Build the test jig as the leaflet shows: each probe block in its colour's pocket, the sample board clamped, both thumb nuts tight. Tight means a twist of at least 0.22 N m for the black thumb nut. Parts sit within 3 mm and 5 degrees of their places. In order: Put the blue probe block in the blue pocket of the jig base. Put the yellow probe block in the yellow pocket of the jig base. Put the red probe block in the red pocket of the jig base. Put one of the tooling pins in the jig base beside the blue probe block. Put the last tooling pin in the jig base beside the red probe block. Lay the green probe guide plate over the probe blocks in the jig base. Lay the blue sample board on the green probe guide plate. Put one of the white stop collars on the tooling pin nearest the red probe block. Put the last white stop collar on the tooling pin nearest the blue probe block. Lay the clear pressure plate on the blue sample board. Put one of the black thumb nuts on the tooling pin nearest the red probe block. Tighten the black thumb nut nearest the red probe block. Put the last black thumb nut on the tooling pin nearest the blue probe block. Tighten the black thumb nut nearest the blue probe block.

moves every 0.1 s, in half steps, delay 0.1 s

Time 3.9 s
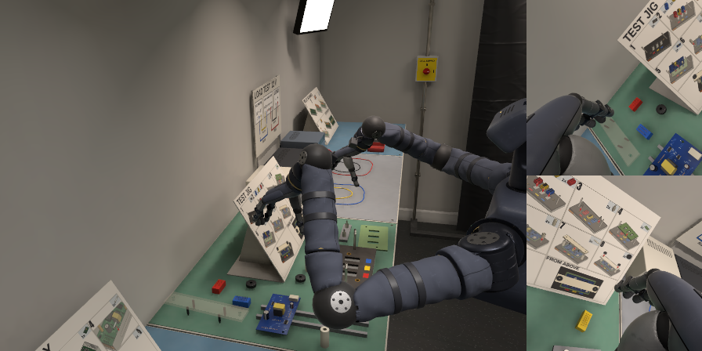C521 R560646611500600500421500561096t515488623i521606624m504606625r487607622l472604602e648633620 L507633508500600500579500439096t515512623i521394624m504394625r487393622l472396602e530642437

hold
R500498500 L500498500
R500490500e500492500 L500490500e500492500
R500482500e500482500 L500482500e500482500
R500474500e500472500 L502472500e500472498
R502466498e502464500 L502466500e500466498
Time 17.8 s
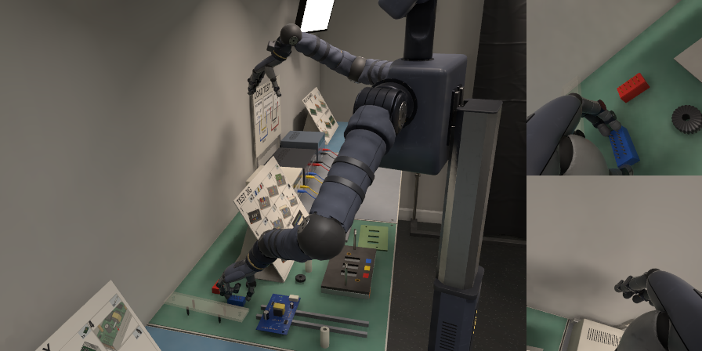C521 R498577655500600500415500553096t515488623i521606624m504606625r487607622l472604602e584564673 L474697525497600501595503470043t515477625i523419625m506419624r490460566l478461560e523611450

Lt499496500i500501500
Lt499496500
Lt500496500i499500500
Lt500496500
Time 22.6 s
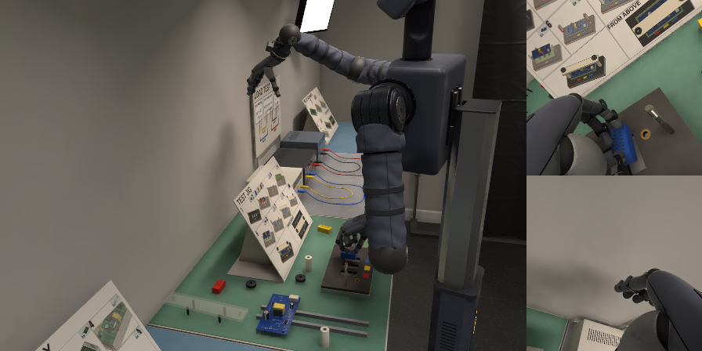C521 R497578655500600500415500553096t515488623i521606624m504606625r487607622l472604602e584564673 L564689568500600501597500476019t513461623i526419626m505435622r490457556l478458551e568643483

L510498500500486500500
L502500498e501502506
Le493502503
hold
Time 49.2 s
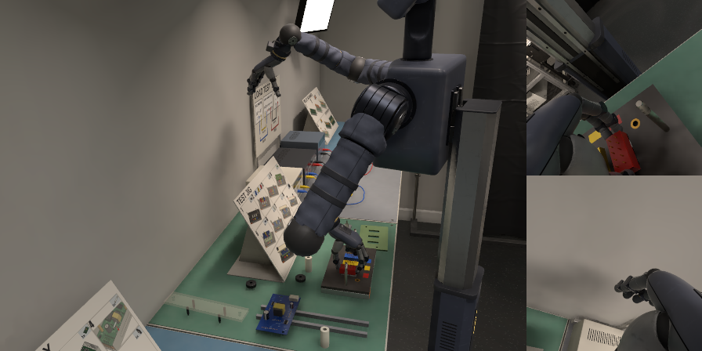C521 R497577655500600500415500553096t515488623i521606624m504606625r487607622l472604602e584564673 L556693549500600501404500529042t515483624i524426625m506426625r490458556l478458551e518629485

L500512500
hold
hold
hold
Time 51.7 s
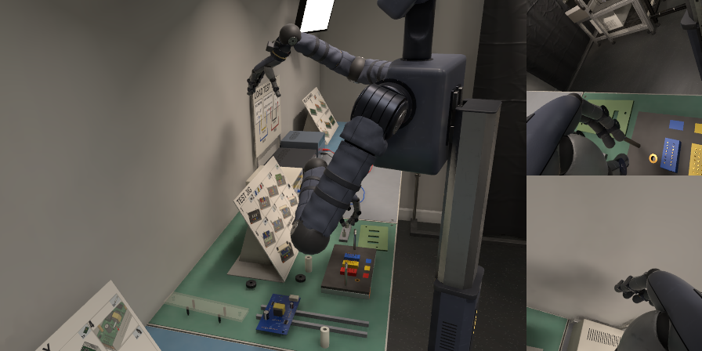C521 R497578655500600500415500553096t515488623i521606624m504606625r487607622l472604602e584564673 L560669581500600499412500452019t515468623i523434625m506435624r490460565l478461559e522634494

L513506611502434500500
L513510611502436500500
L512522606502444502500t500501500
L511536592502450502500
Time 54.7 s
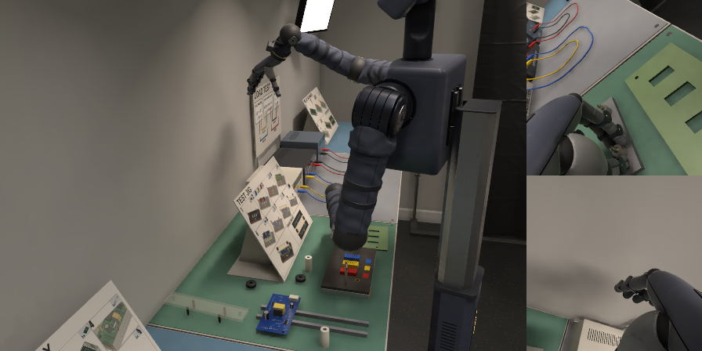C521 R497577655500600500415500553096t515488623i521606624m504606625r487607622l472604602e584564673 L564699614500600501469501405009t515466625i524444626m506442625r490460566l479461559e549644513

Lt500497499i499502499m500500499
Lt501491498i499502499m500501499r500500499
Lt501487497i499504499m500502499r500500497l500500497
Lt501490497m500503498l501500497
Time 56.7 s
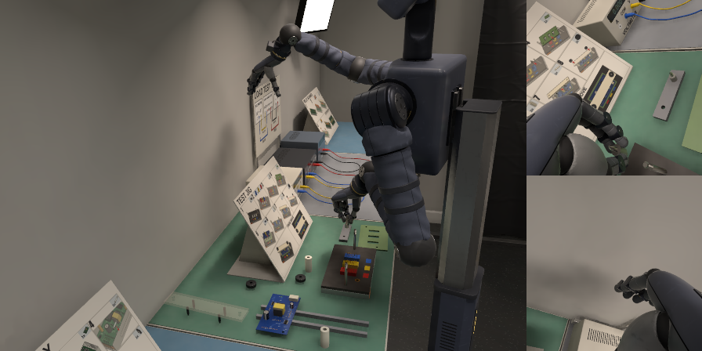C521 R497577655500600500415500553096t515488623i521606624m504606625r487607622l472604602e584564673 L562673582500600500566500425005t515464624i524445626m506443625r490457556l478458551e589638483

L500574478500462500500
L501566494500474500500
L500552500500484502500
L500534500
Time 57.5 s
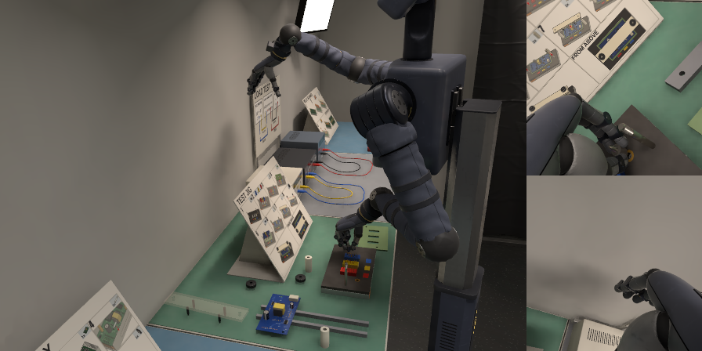C521 R497577655500600500415500553096t515488623i521606624m504606625r487607622l472604602e584564673 L562691577500600500584501446005t515464624i524445626m506443625r490457556l478458551e595636484

hold
L502500500502500500500
L504502499504500501500
L504504499506500501500
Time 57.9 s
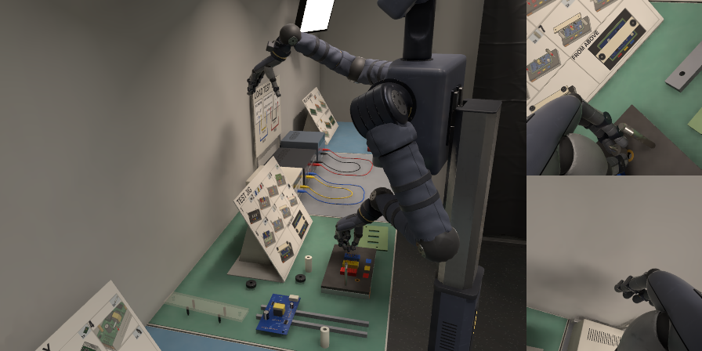C521 R497577655500600500415500553096t515488623i521606624m504606625r487607622l472604602e584564673 L562691577499600501584501446005t515464624i524445626m506443625r490457556l478458551e595636483

L504504499506500501500
L502506498504500501500
L500508500
L498508502
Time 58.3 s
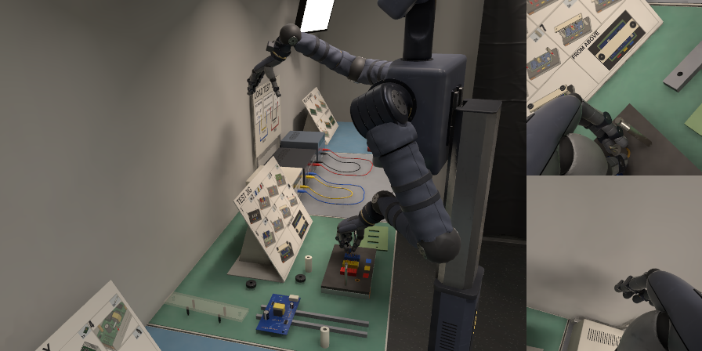C521 R497577655500600500415500553096t515488623i521606624m504606625r487607622l472604602e584564673 L563693577499600505584503446005t515464624i524445626m506443625r490457556l478458551e595635481

L498506502
L500504500
hold
hold
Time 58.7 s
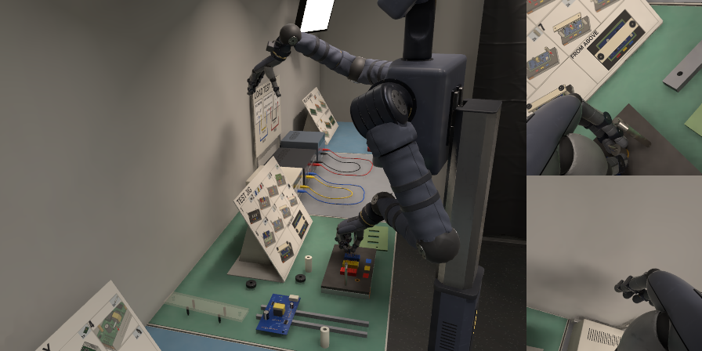C521 R497577655500600500415500553096t515488623i521606624m504606625r487607622l472604602e584564673 L562693577499600505584504446005t515464624i524445626m506443625r490457556l478458551e595636482

L500494498
L500486498
L500488500
L500494500t501490497i499507497
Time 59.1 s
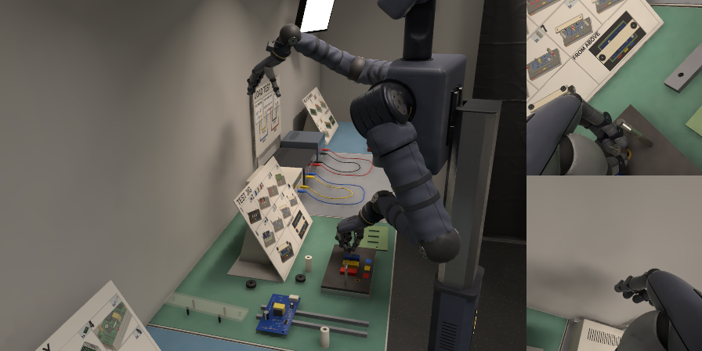C521 R497578655500600500415500553096t515488623i521606624m504606625r487607622l472604602e584564673 L562691577499600505584503446005t515464624i524445626m506443625r490457556l478458551e595635481

hold
hold
L500504500
L500506500502500500500
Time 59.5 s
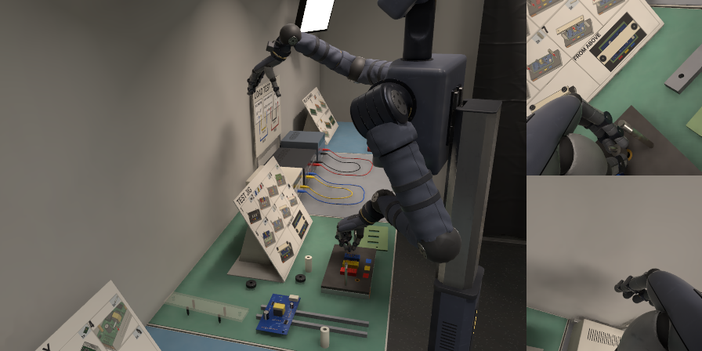C521 R497577655500600500415500553096t515488623i521606624m504606625r487607622l472604602e584564673 L562691577499600505584503446005t514464624i524446625m506443625r490457556l478458551e595635481

L498508500
L498508500
L500508500
L500506500
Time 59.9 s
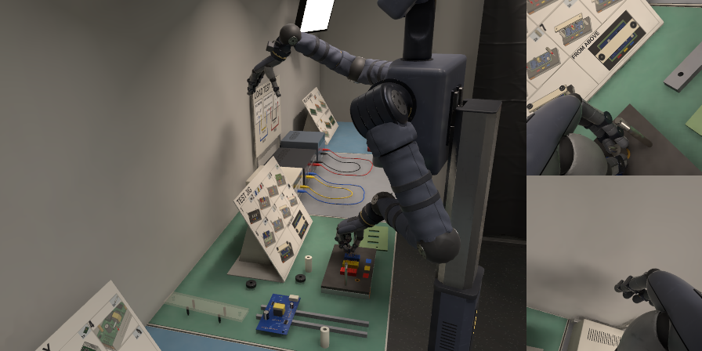C521 R497577655500600500415500553096t515488623i521606624m504606625r487607622l472604602e584564673 L562693577499600505584504446005t514464624i524446625m506443625r490457556l478458551e595635481

L500504500
hold
hold
hold
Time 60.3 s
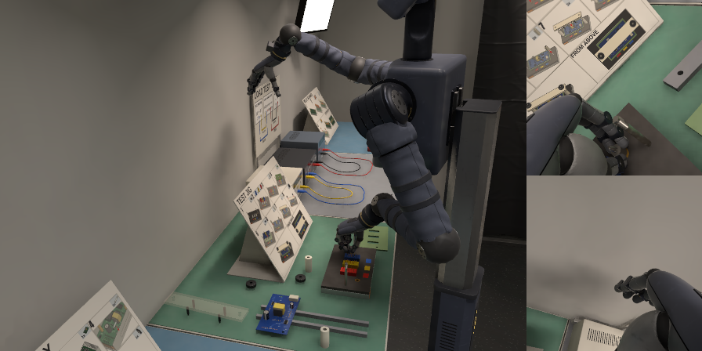C521 R497577655500600500415500553096t515488623i521606624m504606625r487607622l472604602e584564673 L562694577499600505584504446005t514464624i524446625m506443625r490457556l478458551e595635481

L500504500
L500506500
L500506500
hold
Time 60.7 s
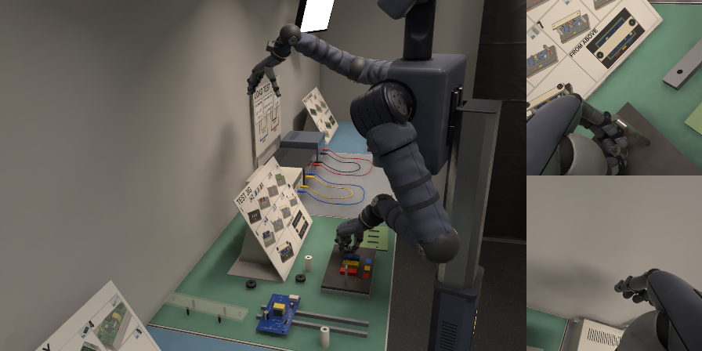C521 R497577655500600500415500553096t515488623i521606624m504606625r487607622l472604602e584564673 L562695577499600505584504446005t514464624i524446625m506443625r490457556l478458551e594636482

Lt503489497i498505498m500506497
hold
Lt502492498i499504499m500505498
Lt500497499i500502499m500501499
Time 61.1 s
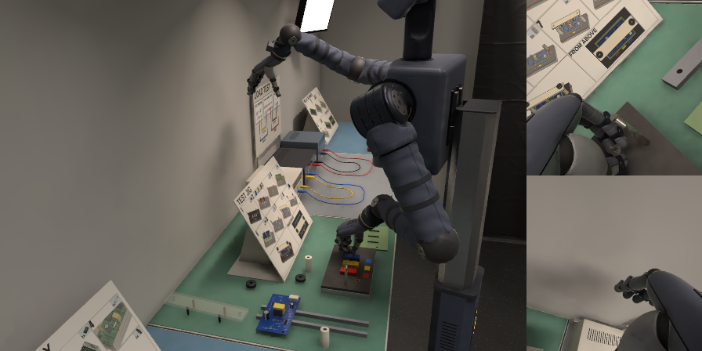C521 R497577655500600500415500553096t515488623i521606624m504606625r487607622l472604602e584564673 L562695577499600505584504446005t514464624i524446625m506443625r490457556l478458551e594636482

Lt499501500i501500500m500499500
Lt500502500i500498500m500498500
Lt500503500i500497500m500497500
Lt500504500i500496500m500496500
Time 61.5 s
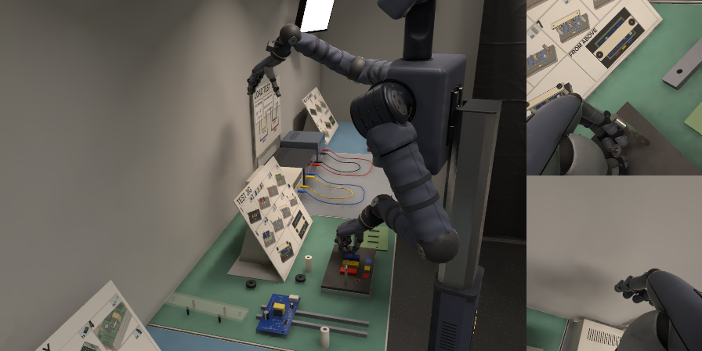C521 R497577655500600500415500553096t515488623i521606624m504606625r487607622l472604602e584564673 L562695577499600505584504446009t514467624i525444625m506441625r490457556l478458551e594636482

Lt501507500i500489500m500491500r500502504l500500503
Lm500493500r500501503l500501503
Li499493500r500502507l501502506
Lr500500504l500501503
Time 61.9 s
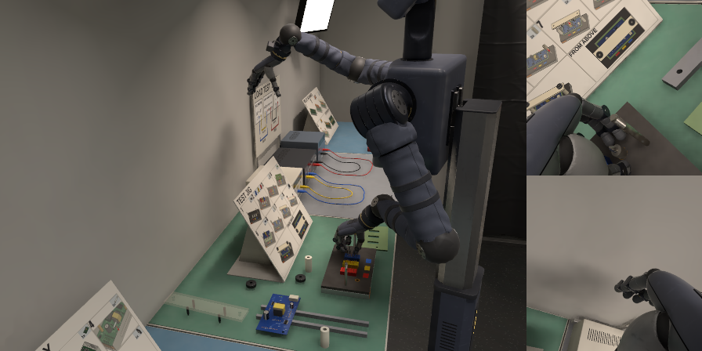C521 R497577655500600500415500553096t515488623i521606624m504606625r487607622l472604602e584564673 L562695577499600505584504446025t515473624i525434625m506433625r490458559l478459554e594636482

Lr500500504l500500503
Lr500500502l500500502
Lr500500502
hold
Lr500501501l501500501
L500496500t500501500i500499500m500499500r500501501
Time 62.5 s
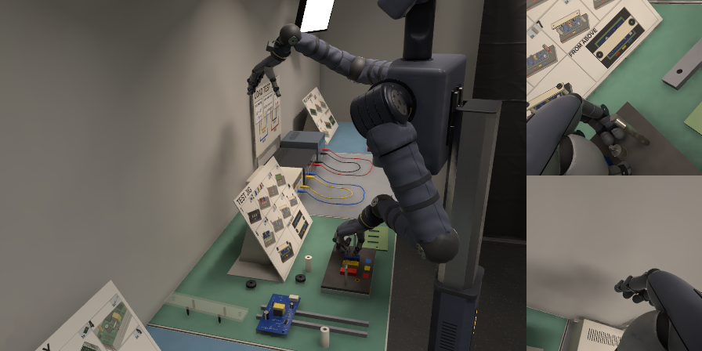C521 R497577655500600500415500553096t515488623i521606624m504606625r487607622l472604602e584564673 L562695577499600505584504446026t515474624i524433625m506432625r490459565l478460558e594636482

L500478500
L502456500500502500500r500500501l500501501
L502436500500512500500e492498488
L499424504498522500500e478504488
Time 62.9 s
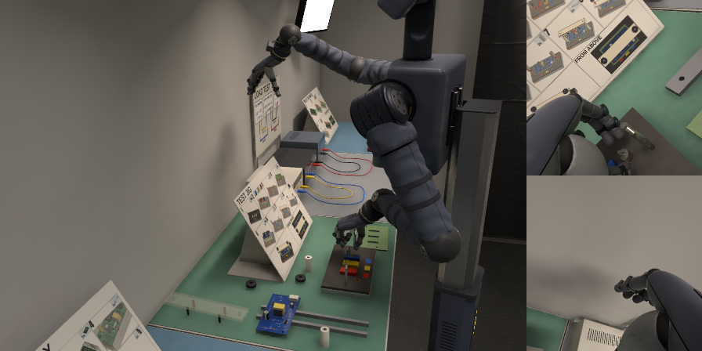C521 R497577655500600500415500553096t515488623i521606624m504606625r487607622l472604602e584564673 L562688577499600505583504445028t515475624i524432625m506432625r490460566l479461560e596635481

L501420527498536500500e468516510
L506426556498548500500e458530541
L510448585498556502500e440538570
L512470606498560500500
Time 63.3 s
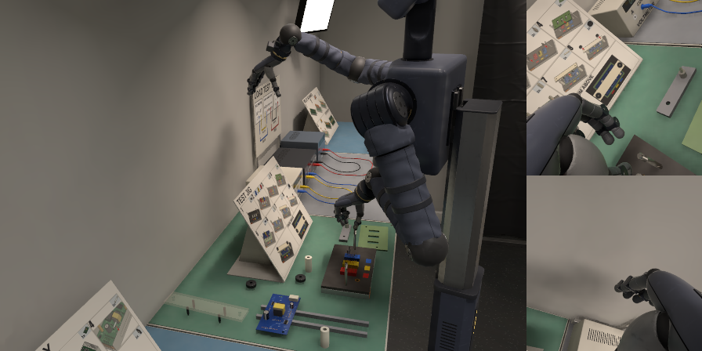C521 R497577655500600500415500553096t515488623i521606624m504606625r487607622l472604602e584564673 L563672585500600504564503423028t515475624i524432625m506432625r490460566l479461560e589638483

L513488612498564500500
L513496612498566500500
L513502612498566500500e379510609
L513506612500564500500e352492614
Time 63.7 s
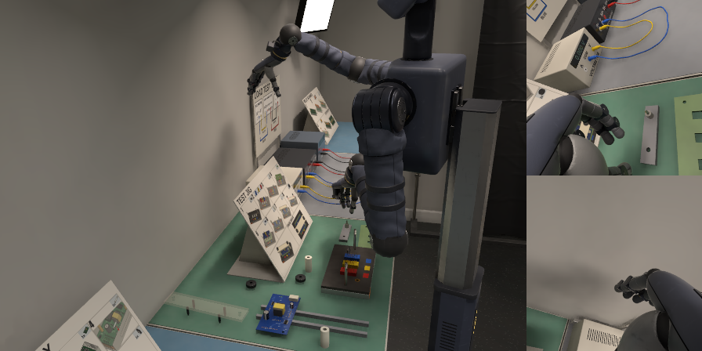C521 R497577655500600500415500553096t515488623i521606624m504606625r487607622l472604602e584564673 L567670609501600502521502402028t515475624i524432625m506432625r490460566l479461560e573645505

L511522604500558500500e353472608
L509538591498550500500e375456598
L506556556498538500500e404458563
L502566521500526498500e429466529
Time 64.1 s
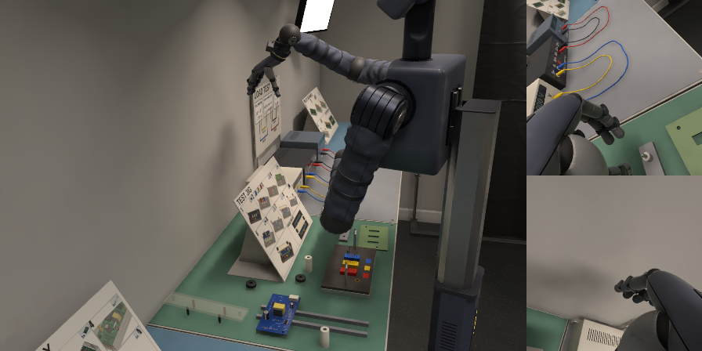C521 R497578655500600500415500553096t515488623i521606624m504606625r487607622l472604602e584564673 L569675630499600500480500402028t515475624i524432625m506431625r490460566l479461560e544640528

L498564500502516498500e449478509
L496548497502508498500e468484506
L498526498e485492503
L498510500
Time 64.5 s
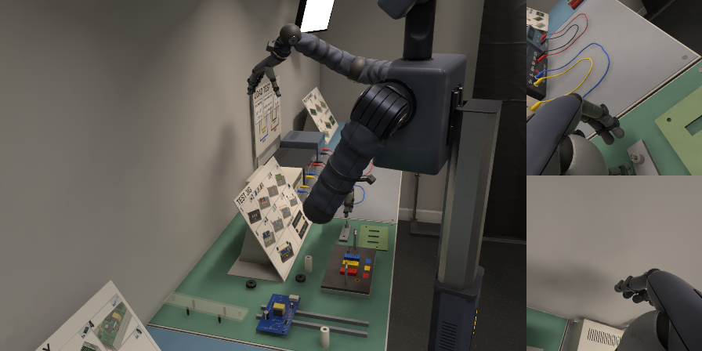C521 R497577655500600500415500553096t515488623i521606624m504606625r487607622l472604602e584564673 L569687631500600500469500405028t515475624i524432625m506431625r490460566l479461560e532634534

hold
hold
L500514498e491496504
L500530498e486492508
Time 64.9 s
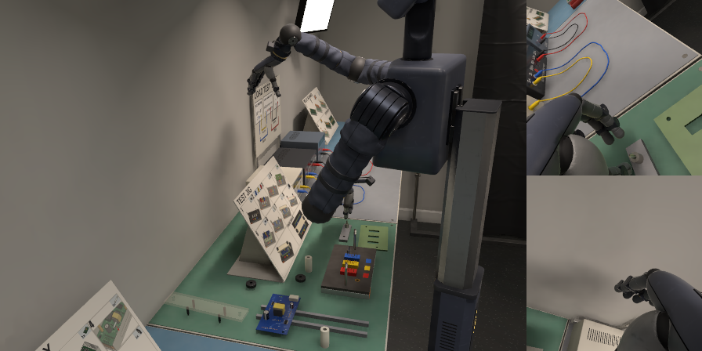C521 R497578655500600500415500553096t515488623i521606624m504606625r487607622l472604602e584564673 L569688631500600500470500405028t515475624i524432625m506431625r490460566l479461560e532634534

L498540500e497496507
L500542500e507500503
L502536498
L502526498
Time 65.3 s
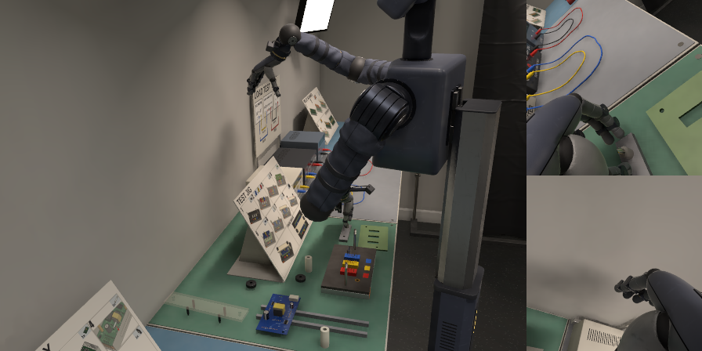C521 R497577655500600500415500553096t515488623i521606624m504606625r487607622l472604602e584564673 L569696630500600500470500405028t515475624i524432625m506431625r490460566l479461560e531633535

L500514500
hold
hold
hold
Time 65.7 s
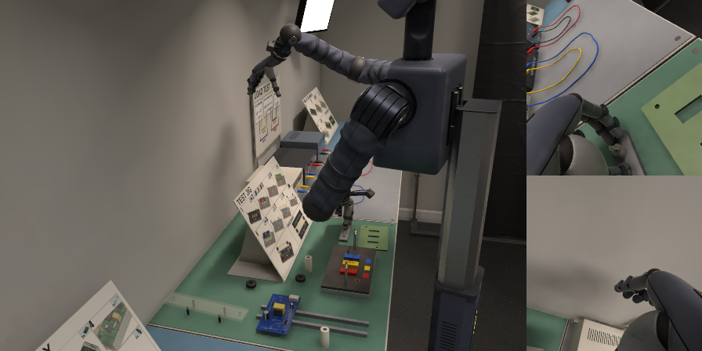C521 R497577655500600500415500553096t515488623i521606624m504606625r487607622l472604602e584564673 L569699630500600500470500405028t515475624i524432625m506431625r490460566l479461560e533633535

Lt500494500i500505500m500504500
hold
Li500505500m500504500
Lt500496500i500505500m500504500
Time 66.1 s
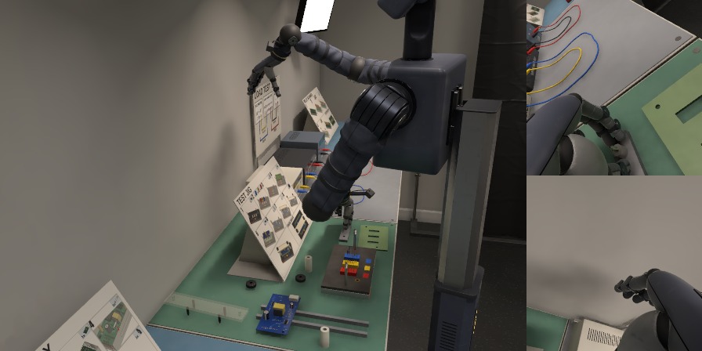C521 R497577655500600500415500553096t515488623i521606624m504606625r487607622l472604602e584564673 L569699631500600500470500405020t515470624i524436625m506435625r490460566l479461560e532633535

Lt500496500i500505500m500504500
Lt500496500i500505500m500504500
Lt500495500i500505500m500505500
Lt500495500i500505500
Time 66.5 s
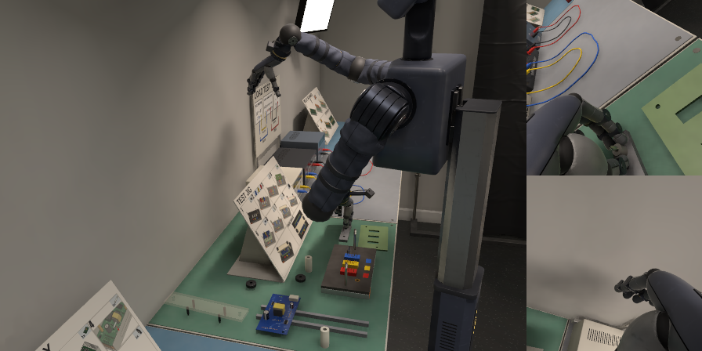C521 R497577655500600500415500553096t515488623i521606624m504606625r487607622l472604602e584564673 L569699630500600500470500405010t515466625i524442626m506440625r490460566l479461560e532633535

Lt501500500i500501500m500505500
Lt501497499i499502499m500501500
Lt501492497i499504498m500502498r500500499l500499499
Lt501487496i499506498m500503498r500500497l501500497
